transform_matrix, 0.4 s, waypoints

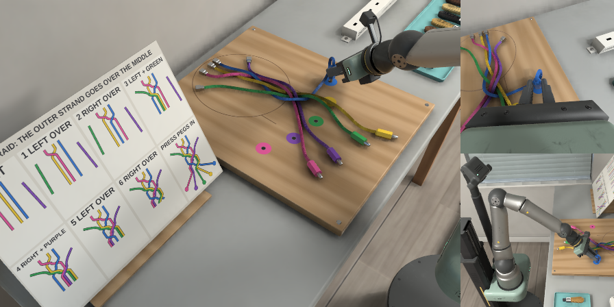R 536 13 42, 71 -19 -68, -27 -96 -1, 17. Camera 184 870 751, 41 -52 -75, -79 -61 0
matrix: 0.650 -0.268 0.711 0.536 -0.190 -0.963 -0.190 0.013 0.736 -0.011 -0.677 0.042; gripper: 0.017

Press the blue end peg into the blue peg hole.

matrix: 0.646 -0.268 0.715 0.536 -0.189 -0.963 -0.190 0.014 0.739 -0.012 -0.673 0.034; gripper: 0.000
